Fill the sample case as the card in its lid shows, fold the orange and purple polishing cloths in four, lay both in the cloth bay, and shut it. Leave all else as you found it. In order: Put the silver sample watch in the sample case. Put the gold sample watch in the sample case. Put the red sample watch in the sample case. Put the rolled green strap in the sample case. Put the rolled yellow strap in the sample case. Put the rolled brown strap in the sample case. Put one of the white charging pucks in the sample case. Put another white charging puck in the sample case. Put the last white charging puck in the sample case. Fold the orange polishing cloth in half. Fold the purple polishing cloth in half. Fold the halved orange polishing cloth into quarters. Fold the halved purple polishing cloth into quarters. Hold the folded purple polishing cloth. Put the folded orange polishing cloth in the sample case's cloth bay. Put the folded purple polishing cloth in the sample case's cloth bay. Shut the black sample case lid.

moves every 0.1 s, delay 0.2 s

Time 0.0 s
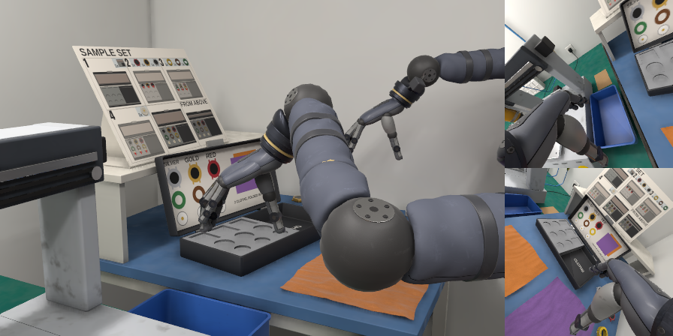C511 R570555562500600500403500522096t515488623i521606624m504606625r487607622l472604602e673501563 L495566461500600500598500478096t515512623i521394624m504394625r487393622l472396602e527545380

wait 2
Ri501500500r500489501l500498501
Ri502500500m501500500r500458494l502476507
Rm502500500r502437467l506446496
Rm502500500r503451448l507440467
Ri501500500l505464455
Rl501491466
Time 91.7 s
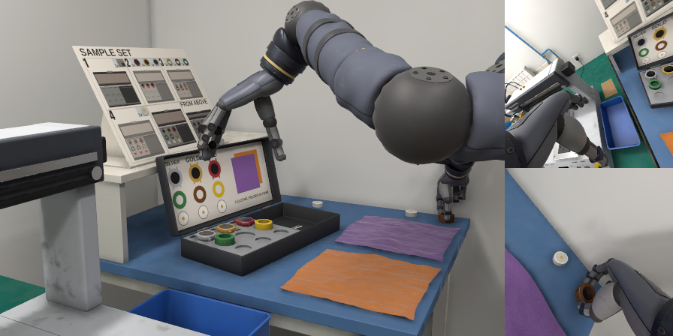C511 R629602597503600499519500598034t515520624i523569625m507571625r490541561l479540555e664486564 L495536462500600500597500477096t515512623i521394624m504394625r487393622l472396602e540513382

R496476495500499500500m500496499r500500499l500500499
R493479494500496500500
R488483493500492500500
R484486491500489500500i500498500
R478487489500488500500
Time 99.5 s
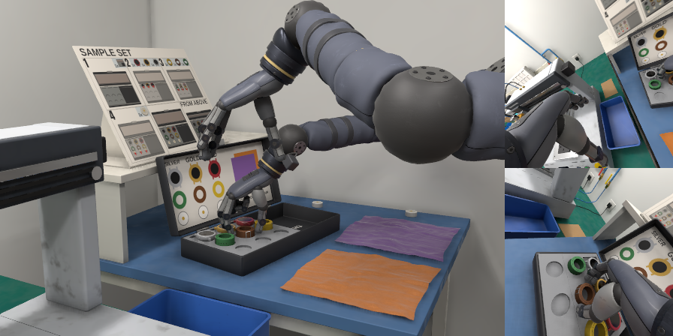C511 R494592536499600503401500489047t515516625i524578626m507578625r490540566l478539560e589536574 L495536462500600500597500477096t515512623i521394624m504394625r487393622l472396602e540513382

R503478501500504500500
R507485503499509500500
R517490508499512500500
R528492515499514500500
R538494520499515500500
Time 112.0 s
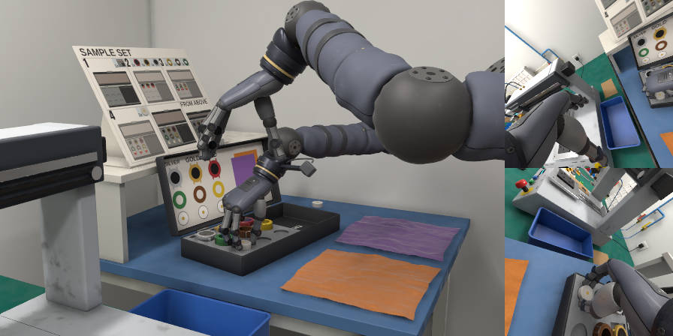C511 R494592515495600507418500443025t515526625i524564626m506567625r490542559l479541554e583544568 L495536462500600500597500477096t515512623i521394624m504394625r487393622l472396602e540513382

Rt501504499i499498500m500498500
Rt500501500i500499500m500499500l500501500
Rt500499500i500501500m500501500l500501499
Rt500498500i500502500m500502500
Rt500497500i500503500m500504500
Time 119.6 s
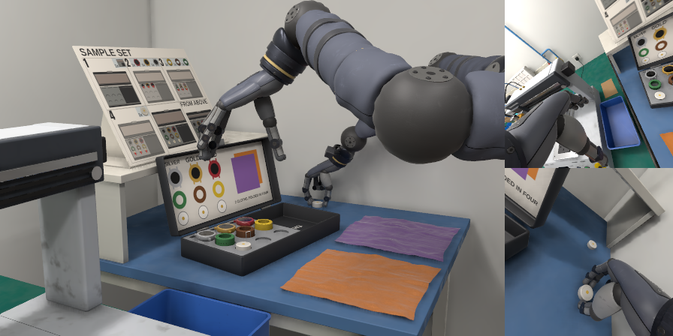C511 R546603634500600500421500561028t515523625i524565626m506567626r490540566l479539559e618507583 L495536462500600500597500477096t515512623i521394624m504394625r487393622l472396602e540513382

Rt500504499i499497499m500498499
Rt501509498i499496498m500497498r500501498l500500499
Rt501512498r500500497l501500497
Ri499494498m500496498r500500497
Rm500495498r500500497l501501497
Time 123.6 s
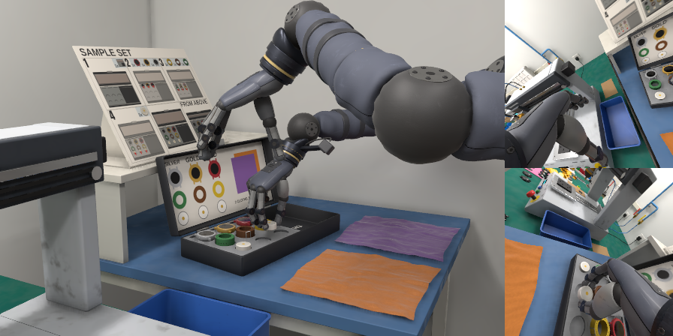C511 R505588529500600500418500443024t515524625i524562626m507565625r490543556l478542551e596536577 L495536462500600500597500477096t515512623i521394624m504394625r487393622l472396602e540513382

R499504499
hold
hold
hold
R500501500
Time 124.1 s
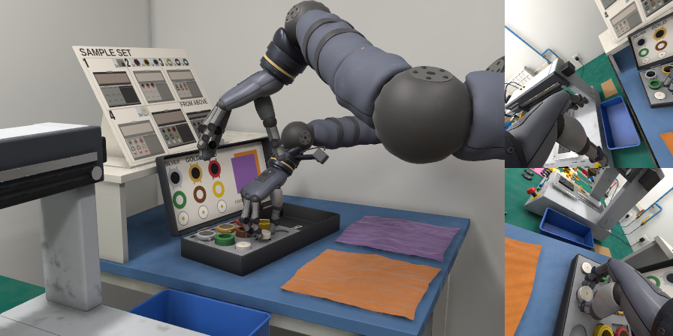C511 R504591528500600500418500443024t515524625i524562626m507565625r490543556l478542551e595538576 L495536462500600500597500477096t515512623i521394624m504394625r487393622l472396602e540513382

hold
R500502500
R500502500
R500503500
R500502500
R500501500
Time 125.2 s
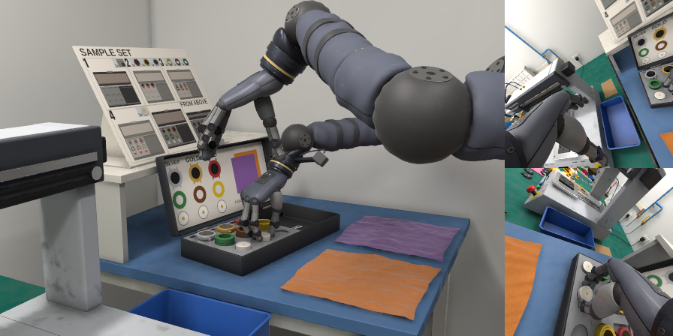C511 R504592528500600500418500443024t515525624i524562626m506565626r490543556l478542551e595538575 L495536462500600500597500477096t515512623i521394624m504394625r487393622l472396602e540513382

Rt500507499i499496499m500497499r500499501l500500501
Rr500499502l501499502
Rt500506499m501498500r500499503
Rt500506499l501499502
Rt500505499i500497499r500499502
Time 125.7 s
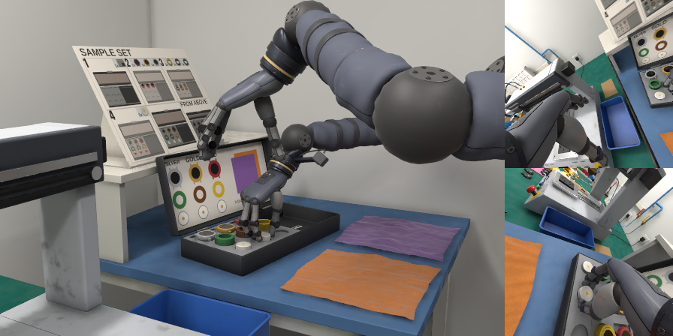C511 R504592528500600500418500443025t515524624i524563626m506565626r490542558l479541553e595538575 L495536462500600500597500477096t515512623i521394624m504394625r487393622l472396602e540513382

Rt500504499m500498499
Rt500501500i500499500m500499500r500500499
Rt500499500i499501500m500501500l500500499
Rt500498500i499502500m500503500
Rt500497500i500504500m500504500
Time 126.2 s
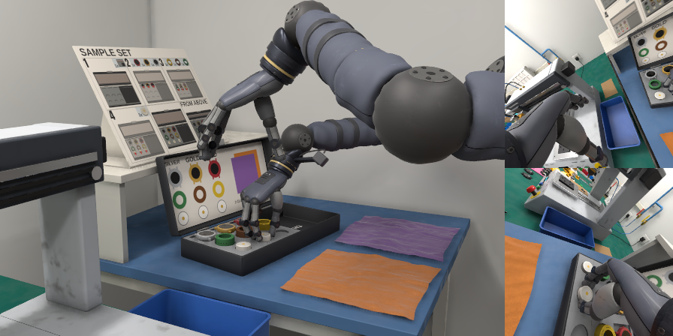C511 R504592528500600500418500443027t515523625i524563626m507566626r490542559l479540554e595538575 L495536462500600500597500477096t515512623i521394624m504394625r487393622l472396602e540513382

Rt500496500i500505500m500505500
Ri500509500m500506500r500500502l500500502
Rt501500500m500504499r500500504l500500503
Rt500501500i500504499l500500503
Rt500502500r500500503l500500503
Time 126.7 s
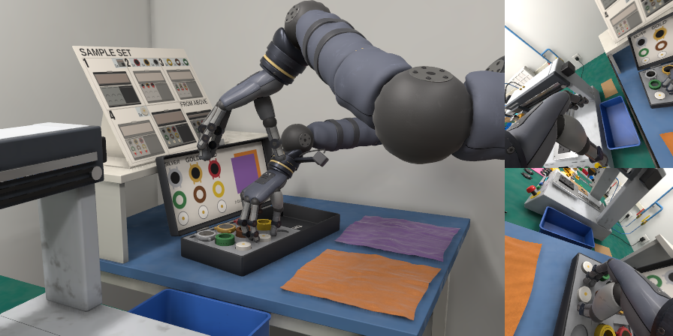C511 R504592528500600500418500443039t515519624i524573626m507573626r490541561l478540555e595538575 L495536462500600500597500477096t515512623i521394624m504394625r487393622l472396602e540513382

Rt500501500
Rr500500502
Rl500500501
Ri500499500r500499502
hold
Rl501499501
hold
R500498500i500501500
R500489500
R501479500t500499500i500502500m500501500
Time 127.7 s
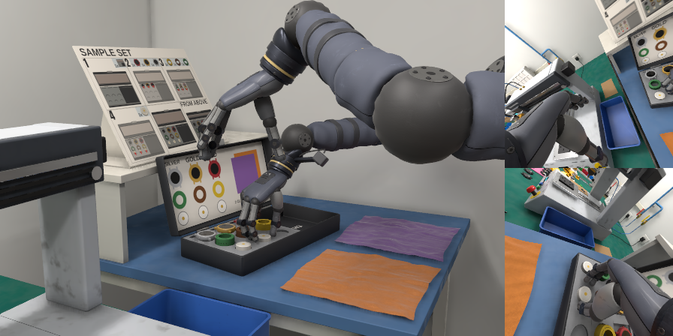C511 R504592528500600500418500443038t515520624i524573625m507574625r490540566l479539559e595538575 L495536462500600500597500477096t515512623i521394624m504394625r487393622l472396602e540513382

R504478504500505500500
R509484509500510501500t500498500i500502500m500502500
R517489519500514501500t500498500
R524490529499516501500t500497500i500502500m500502500
R530491537499516501500
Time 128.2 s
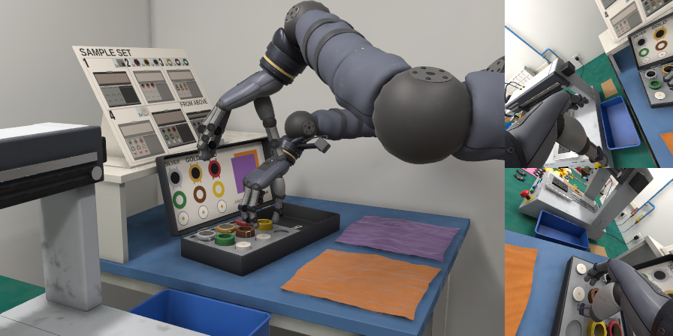C511 R506584531499600500413499451041t515519624i524575625m507575625r490540566l479539559e600531579 L495536462500600500597500477096t515512623i521394624m504394625r487393622l472396602e540513382

R533493541499517501500t500498500i500502500m500502500
R531496542499517501500
R527498541499517501500
R524500541500517501500e523461495
R522501542500517502500
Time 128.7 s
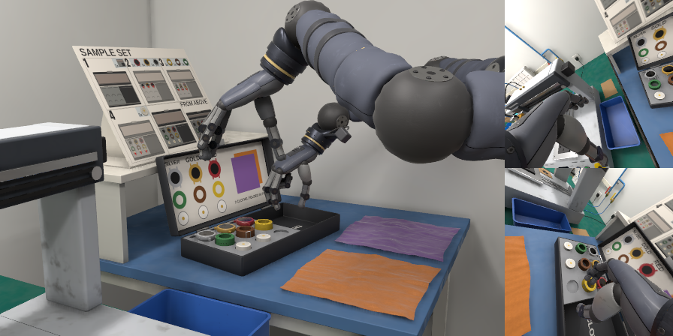C511 R522580551496600499402496480046t515516624i524578625m507578625r490540566l479539559e618501582 L495536462500600500597500477096t515512623i521394624m504394625r487393622l472396602e540513382

R521501542499516502500
R521501542499516501500t500499500
R519500541499515501500
R517501540499514501500
R515502538500513501500
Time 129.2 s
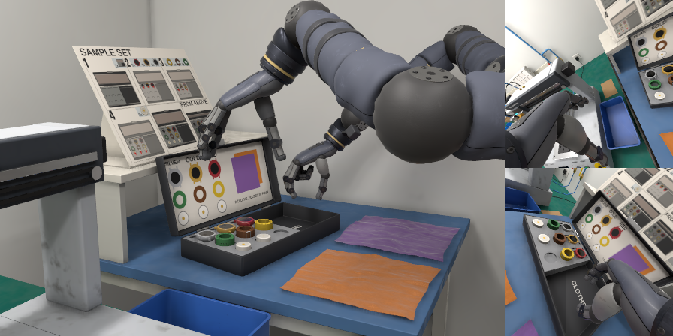C511 R533581573493600499401493510047t515516624i524578625m507578625r490540566l479539559e627489579 L495536462500600500597500477096t515512623i521394624m504394625r487393622l472396602e540513382

R514502535500512501500
R512502532500511501500
R510501528500510500500
R505500516
R502500505500502500500
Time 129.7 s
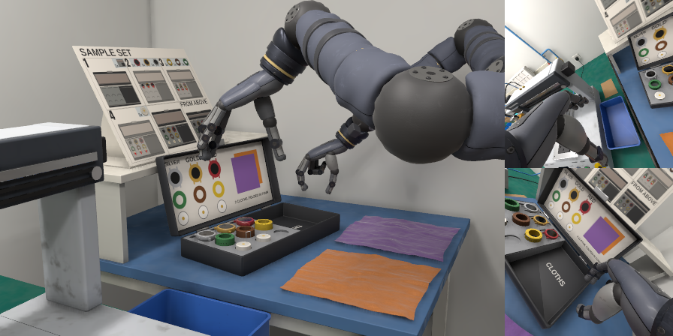C511 R541582592491600500406491533047t515516624i524578625m507578625r490540566l479539559e632488578 L495536462500600500597500477096t515512623i521394624m504394625r487393622l472396602e540513382

hold
hold
hold
L500501500
Re500500499 L500503500e500503500
Re500500498 L500506500e500506500
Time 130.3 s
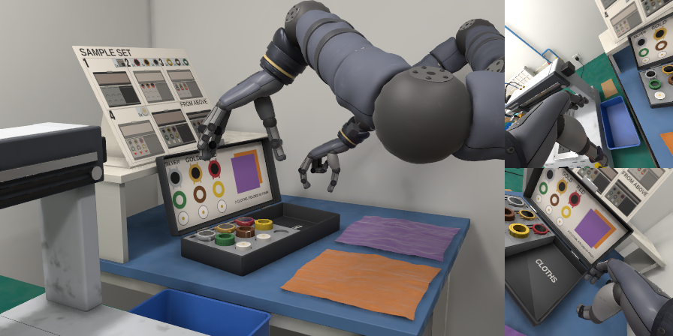C511 R542582595491600500407491536047t515516624i524578625m507578625r490540566l479539559e632488578 L495536462500600500597500477096t515512623i521394624m504394625r487393622l472396602e540513382

R500499500e500500497 L500508499e500508500
Re499499496 L500510499e500510500
Re498498495 L500512500e500513500
Re497498493 L500514500e500514500
Re496497492 L500515500e500516500
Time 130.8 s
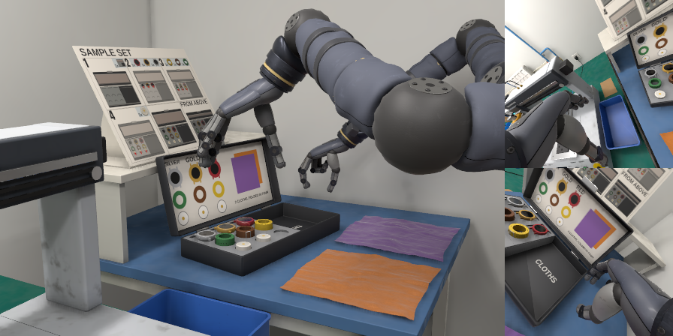C511 R542581595491600500407491536047t515516624i524578625m507578625r490540566l479539559e632487576 L495540462500600500597500477096t515512623i521394624m504394625r487393622l472396602e540518382

Re494495490 L500516499e500517500
Re493494489 L500517500e500518500
Re495498489 L500519500e500519500
Re504507492 L500519500e500519500
Re513517496 L501519500e500519500
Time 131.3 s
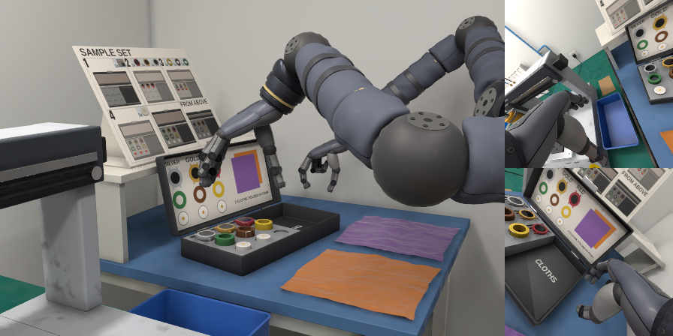C511 R542581595491600500407491536047t515516624i524578625m507578625r490540566l479539559e629486571 L495549462500600500597500477096t515512623i521394624m504394625r487393622l472396602e540527382

Re516521498 L501518500e500519500
Re514521499 L501518500e500519500
Re512519499 L500518499e500518500
Re510518498 L500517499e500517500
Re508516498 L500515500e500515500
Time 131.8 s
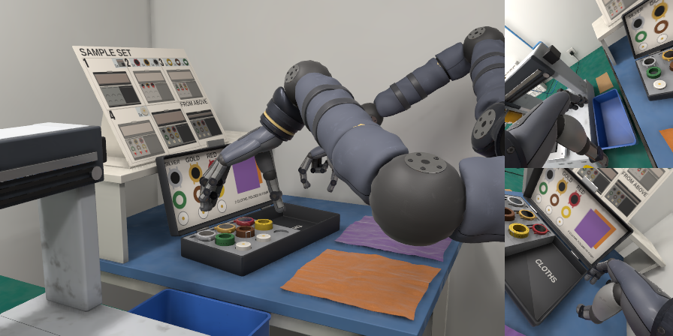C511 R542581595491600500407491536047t515516624i524578625m507578625r490540566l479539559e636495570 L495559462500600500597500477096t515512623i521394624m504394625r487393622l472396602e540537382

R500500500e507514498 L500513500e500513500
Re505512499 L500511500e500511500
Re504510499 L500510500e500510500
L500507500e500506501
L500505500e500505500
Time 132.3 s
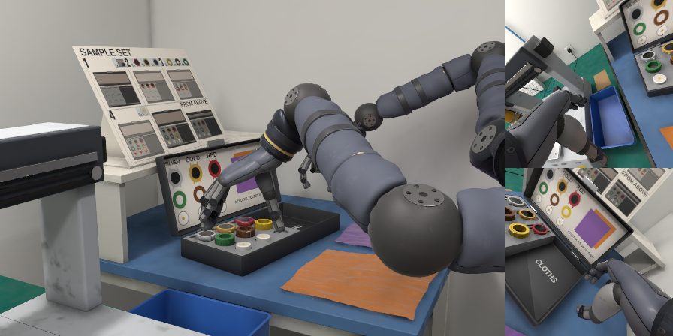C511 R542581595490600500407491536047t515516624i524578625m507578625r490540566l479539559e639502569 L495567462500600500597500477096t515512623i521394624m504394625r487393622l472396602e540544382

R500500500
hold
hold
R499503511500502500500
R497506524500503501500
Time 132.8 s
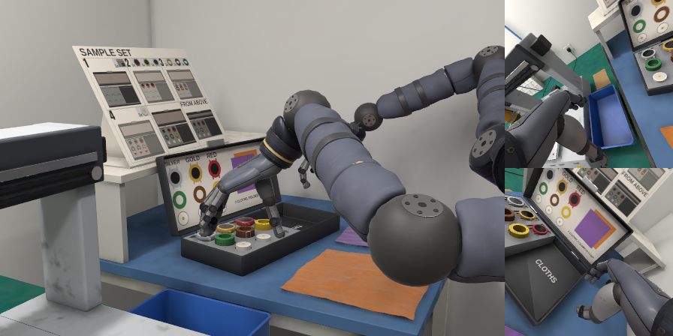C511 R542581595491600500407491536047t515516624i524578625m507578625r490540566l479539559e640503569 L495568462500600500597500477096t515512623i521394624m504394625r487393622l472396602e540545382

R494508532500505501500
R492508536500506501500
R489508538501506501500
R487509539501507501500
R485510540500508501500
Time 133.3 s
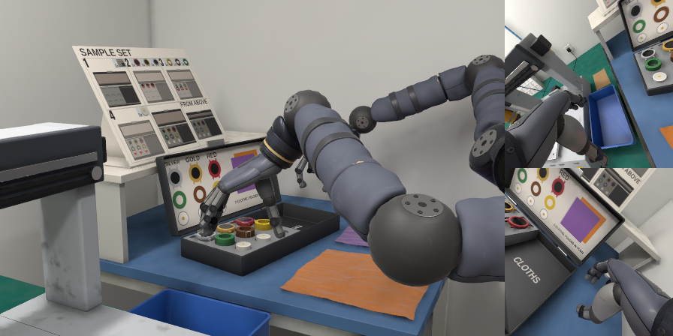C511 R539585609489599500410490543047t515516624i524578625m507578625r490540566l479539559e635512574 L495568462500600500597500477096t515512623i521394624m504394625r487393622l472396602e540545382

R482510540500508501500
R480510538501507501500
R478509537501507501500
R475508534
R474508532501502501500
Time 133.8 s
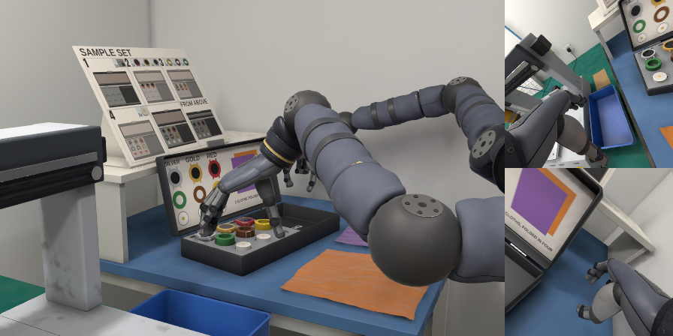C511 R530590630488599502417489554047t515515624i524578625m507578625r490540566l479539559e623527581 L495568462500600500597500477096t515512623i521394624m504394625r487393622l472396602e540545382

R473508530
R475507528
R477508523e446551486
R478506516e446526483
R485503507e464508489
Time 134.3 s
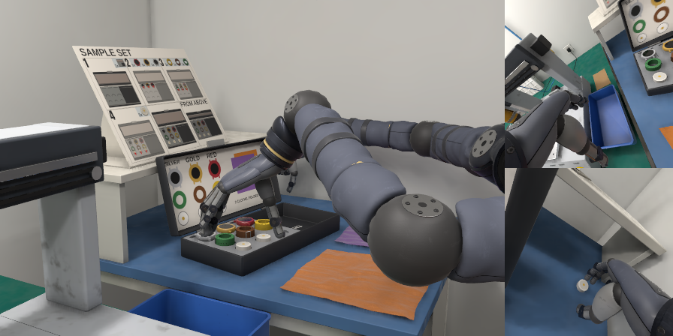C511 R517594647487599502419488557047t515515624i524578625m507578625r490540566l479539559e600556580 L495568462500600500597500477096t515512623i521394624m504394625r487393622l472396602e540545382

hold
R500497501
hold
hold
hold
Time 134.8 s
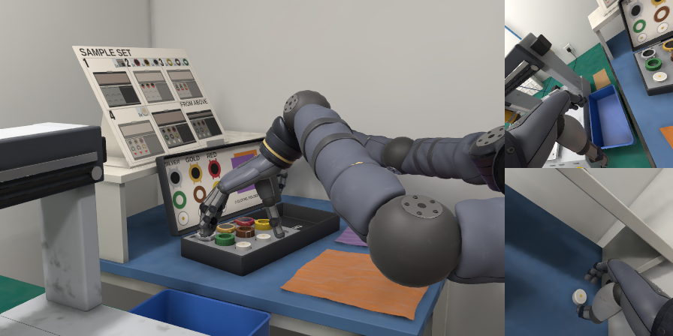C511 R512596650487599503418488557047t515515624i524578625m507578625r490540566l479539559e591558577 L495568462500600500597500477096t515512623i521394624m504394625r487393622l472396602e540545382

L500500499
hold
hold
hold
R500503500500500499500
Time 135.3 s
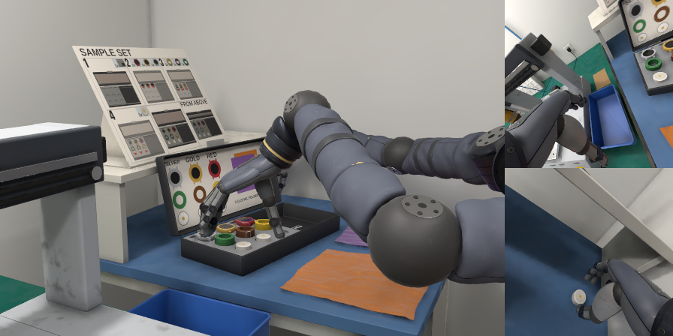C511 R512596650487599503419488557047t515515624i524578625m507578625r490540566l479539559e591558577 L495568462500600500597500477096t515512623i521394624m504394625r487393622l472396602e540545382

R500506500t500501500m500499500
R499508499500500499500i500499500
R500509500500500499500i500500501
R500510500500500498500t500503499i500499500m500499499r500500499l500500499
R500510500t500502500i500498500m500499500r500500501l500500501
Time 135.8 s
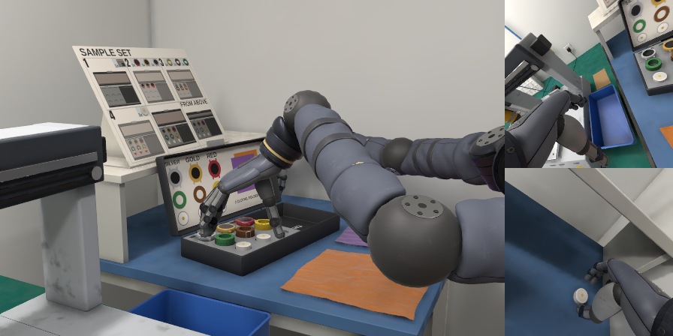C511 R512599650488599503418489557046t515516624i524578625m507577625r490540566l479539559e590559577 L495568462500600500597500477096t515512623i521394624m504394625r487393622l472396602e540545382

R499509499500500499500t500503500m500498500r500500499l500500499
R500507499500500499500t500499500i499500500m499500500r500500501l500500501
Rt500499500i500499500
Rt500499500
hold
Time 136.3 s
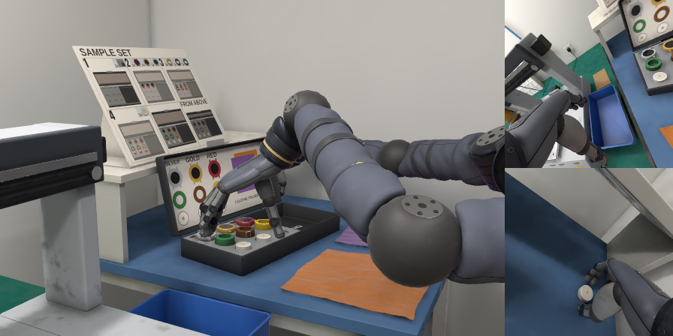C511 R512603649491600503418491557043t515518624i523576625m506576625r490540566l479539560e588560576 L495568462500600500597500477096t515512623i521394624m504394625r487393622l472396602e540545382

Rm501499500
Rt500504500i500496500m501496500
Rt500505500i500495500
Ri500495500m500496500
Rt500504500i500495500m500496500
R500500500t500504500i500495500m500496500
Ri500495500m500496500
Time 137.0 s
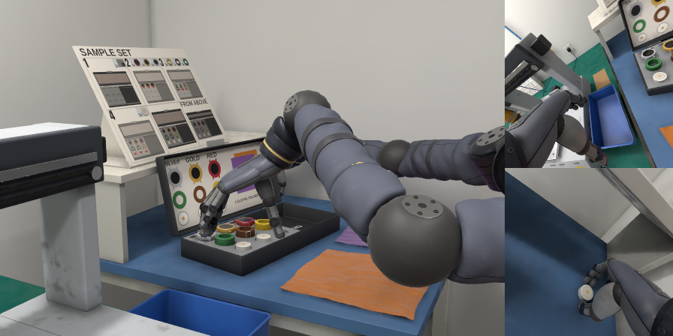C511 R512603649491600503418491557033t515522624i524570625m507571625r490540567l478539560e588560576 L495568462500600500597500477096t515512623i521394624m504394625r487393622l472396602e540545382

Rt500504500i500495500m500496500
Rt500499500i500499500m500496500
Rt500503499i500499499m500499499r500500499l500500499
Rt501508498i499497499m499498499r500500497l500500497
Rl501500497
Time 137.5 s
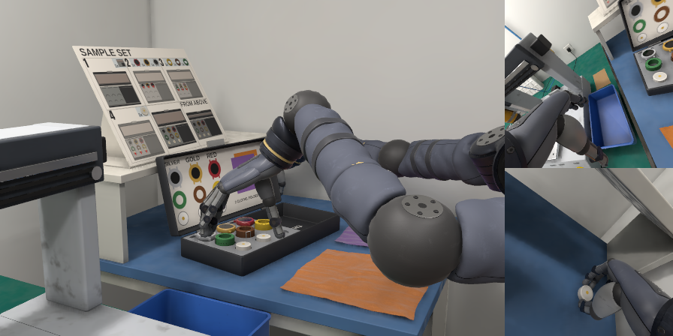C511 R512603649491600503418491557027t515524624i524565625m507567625r490540566l478539560e588560576 L495568462500600500597500477096t515512623i521394624m504394625r487393622l472396602e540545382

Rt500506499r500500497
Rr500500497l501501498
Rr500500497l500500498
Rr500500497l500500498
R501498500t500506499i500496499l500500498
R502488499m500497499r500501498l500501498
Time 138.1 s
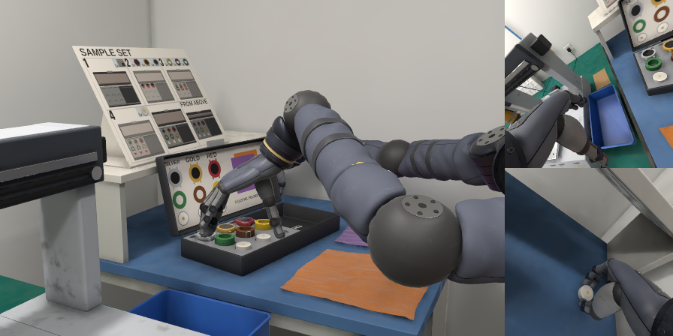C511 R512603649491600503418491557025t515526624i523565625m506567625r490540561l479540555e588560576 L495568462500600500597500477096t515512623i521394624m504394625r487393622l472396602e540545382

R505478497t501507499
R511477492r499501498l500501499
R516482488l500501499
R519486484i499496499m500496499r500501499e548475514
R519490480t500508498r500501499l500501499
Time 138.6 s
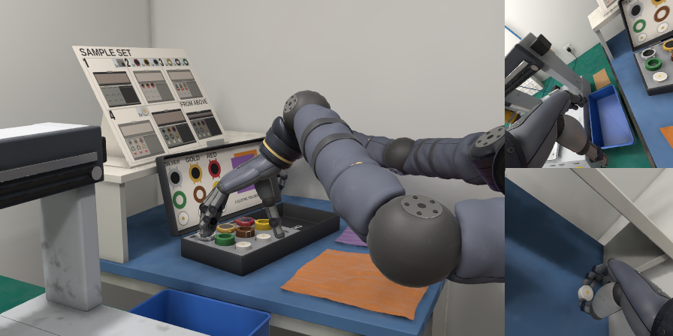C511 R515595647491600503418491557025t515526624i524564625m506567625r490541558l478541553e599558580 L495568462500600500597500477096t515512623i521394624m504394625r487393622l472396602e540545382

R521492475r500501499e543435505
R526491468r500501499l500500499
R533491464499499500500i499495499r500501499
R533491461499495500500
R529490459499491500500
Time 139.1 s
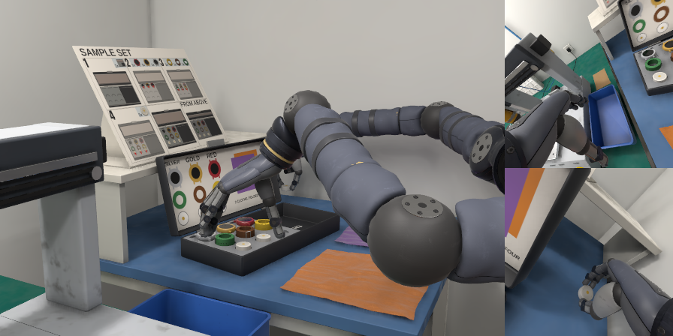C511 R526590634491600503418491556024t515526624i524564625m506567625r490543557l478542551e621525581 L495569462500600500597500477096t515512623i521394624m504394625r487393622l472396602e540545382

R527489456499487500500
R525489452499485500500
R520489449499485500500
R515490448500484500500
R506493450500483500500
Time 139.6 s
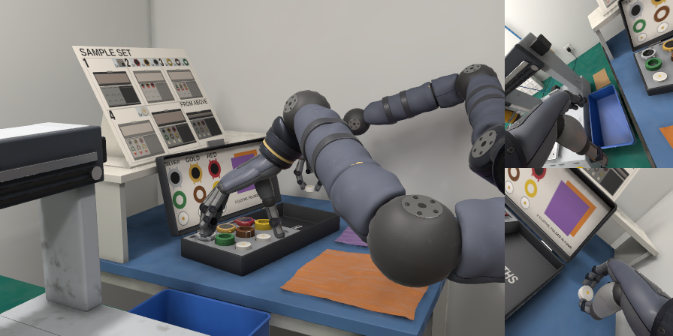C511 R541585610491600500409491539024t514526624i523564625m506567625r490543556l478542551e639512573 L495568462500600500597500477096t515512623i521394624m504394625r487393622l472396602e540545382

R497497453500482500500e510505499
R490498455500481500500e502509504
R486499455500480500500e497515508
R484499455499480500500e492516510
R484499456499480500500
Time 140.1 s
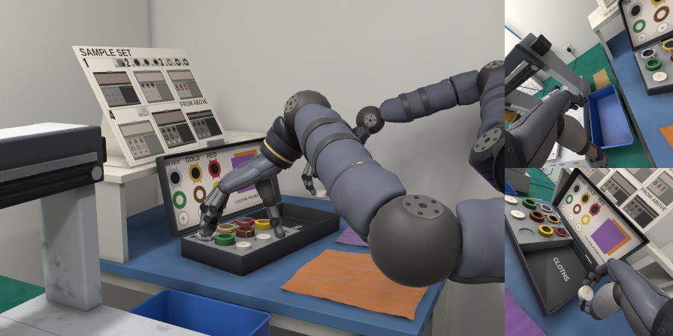C511 R541583584491600498401491509024t514526624i523564625m506567625r490543556l478542551e644514573 L495568462500600500597500477096t515512623i521394624m504394625r487393622l472396602e540545382

R483499458500481500500
R482500459500481500500
R481500461500482500500
R481500463499483501500
R478502465499484501500
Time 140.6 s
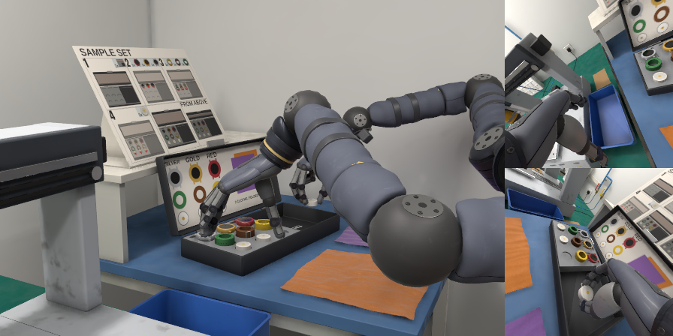C511 R532583561493600495404492473024t514526624i523564625m506567625r490543556l478542551e634523579 L495568462500600500597500477096t515512623i521394624m504394625r487393622l472396602e540545382

R475504467500485500500
R473507471500486500500
R475510477499488500500
R481515485500492500500
R487517492500496501500
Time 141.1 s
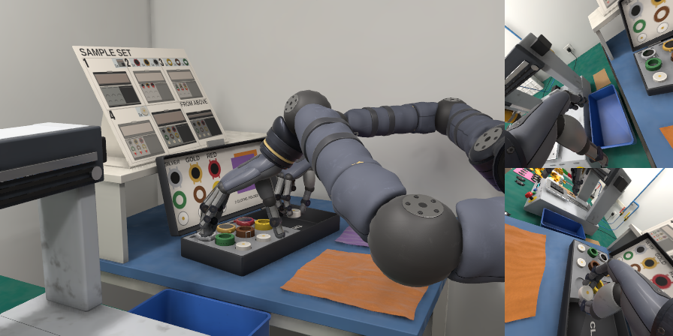C511 R519585544494600493415491448024t514526624i523564625m506567625r490543556l478542551e616540583 L495568462500600500597500477096t515512623i521394624m504394625r487393622l472396602e540545382

R494511496500498501500
hold
hold
hold
R500500500
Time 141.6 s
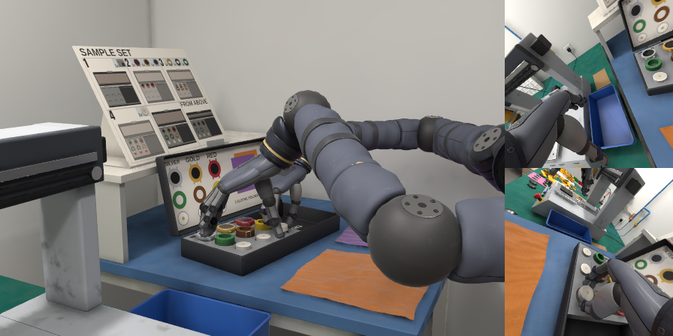C511 R515591541494600492419491442024t514526624i523564625m506567625r490543556l478542551e611545583 L495568462500600500597500477096t515512623i521394624m504394625r487393622l472396602e540545382

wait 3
R501500500
hold
R501501500
R500502500
R500503500
hold
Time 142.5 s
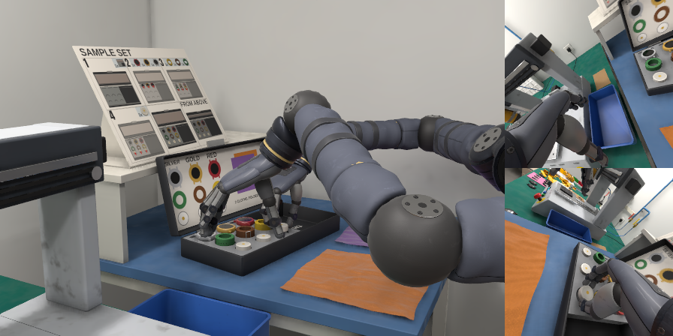C511 R515591541494600492419491442024t514526624i523564625m506567625r490543556l478542551e612545583 L495568462500600500597500477096t515512623i521394624m504394625r487393622l472396602e540545382

R500501500
hold
hold
Rt501506499i500496499m501497499
Rt501505499i500497499m501498499r500500501l501500501
Rt501504499r500499502
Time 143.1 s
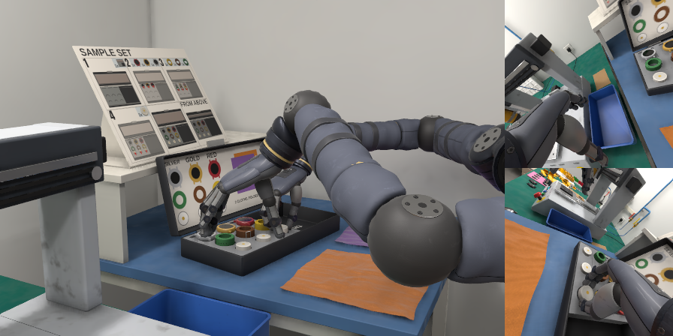C511 R515592541494600492419491442024t514526624i524564625m506567625r490543556l478542551e612545583 L495568462500600500597500477096t515512623i521394624m504394625r487393622l472396602e540545382

Ri499498499r500499502l501499502
Rt501504500m500499500r500499502l500499502
Rr500499502l500499502
Rt501503500i500499500
Rt500501500m500499500r500500499l500500499
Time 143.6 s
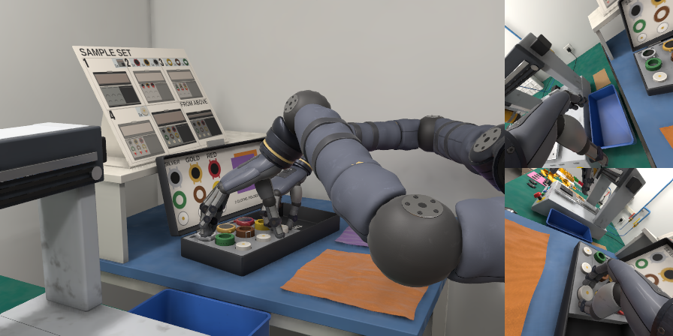C511 R515592541494600492419491442026t515525625i523564625m507567625r490541559l478540554e612545583 L495568462500600500597500477096t515512623i521394624m504394625r487393622l472396602e540545382

Rt500499500i500501500m500501500
Rt500498500i500502500m500502500r500501499
Rt500496500i500503500m500503500
Rt500496500i500504500m500504500
hold
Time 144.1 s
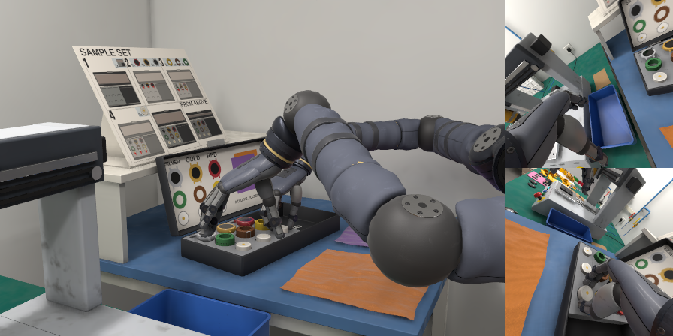C511 R515592541494600492419491442030t515523625i524567625m507569625r490542559l478540553e612545583 L495568462500600500597500477096t515512623i521394624m504394625r487393622l472396602e540545382

Rt500497499
hold
Rt500499500i500502500r500500501l501500501
Rt500501500i500503500r500500502l501499502
Rl501498503
Rr500500502
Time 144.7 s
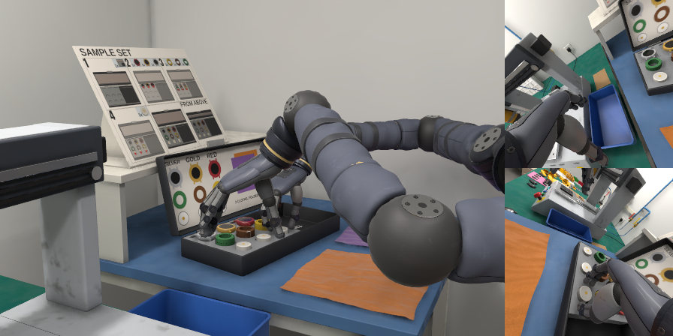C511 R515592541494600492419491442037t515519624i524571625m507572625r490542559l479540553e612545583 L495568462500600500597500477096t515512623i521394624m504394625r487393622l472396602e540545382

Rr500500502l500500502
Rl500500502
Rm500501500r499500502
Rl500500502
Rr500500502
R501497500 L500497500
R501492500r500499501l500500501e500493500 L500492500e500492500
R500485500r500499501e499486500 L501485500e500485500
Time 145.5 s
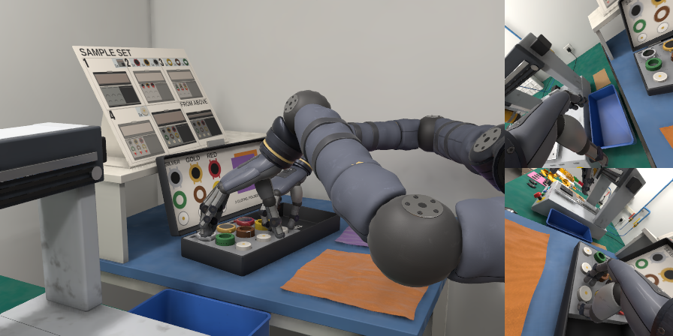C511 R515592541494600492419491442038t515520624i524573625m507573625r490542564l479539559e612545583 L495568462500600500597500477096t515512623i521394624m504394625r487393622l472396602e540545382

R500479499e499481500 L501479499e500480500
R500475499r500499501e499480500 L500475499e500478500
R500476500e499480500 L500476500e500478501
R500479500e499480500 L500478500e500479501
R500480500e500480500 L500480500e500480500
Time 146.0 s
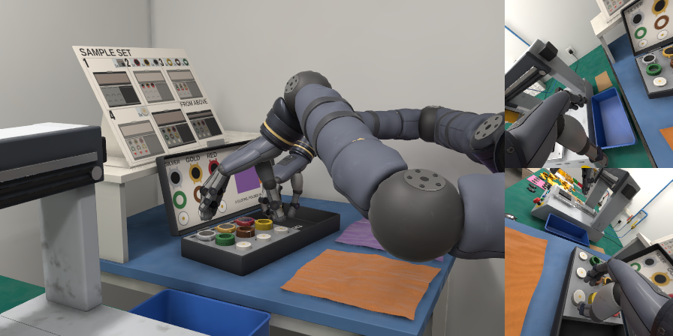C511 R515582541494600492419491442038t515520624i524573625m507573625r490540566l478539559e612536583 L495558462500600500597500477096t515512623i521394624m504394625r487393622l472396602e540535383

R500481500e500480500 L500481500e500481500
R500480500e500480500 L500481500e500480500
R501481499e500480500 L500481500e500480500
R500479500e500480500 L500479500e500480500
R500480500e499480500 L500480499e500481500
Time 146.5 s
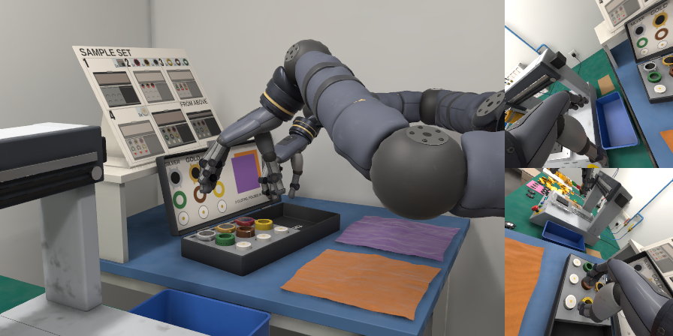C511 R515571541494600492419491442038t515520624i524573625m507573625r490540566l478539559e612525583 L495548462500600500597500477096t515512623i521394624m504394625r487393622l472396602e540524383

R500480500e499480500 L500480499e500480500
R501480499e500480500 L500480500e500480500
R500481499e500480500 L500481500e500481500
R500480500e499480500 L501480500e500480500
R500480500e499480500 L500480500e500480499
